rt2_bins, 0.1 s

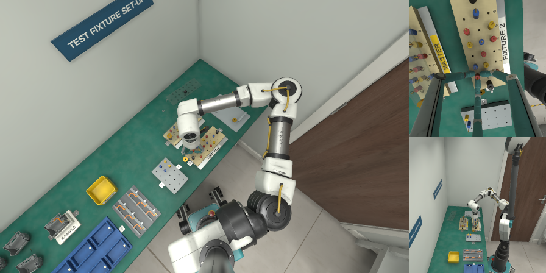R 423 -87 33, 0 0 -100, -95 32 0, 13, tips 0 -14 199, 10 6 199, -10 6 199. Base. Camera 153 -30 937, 33 -15 -93, -42 -91 0

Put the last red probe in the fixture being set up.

0 128 128 128 128 128 128 234 128 129 128 128 128 128 128 128 128 128 128 128
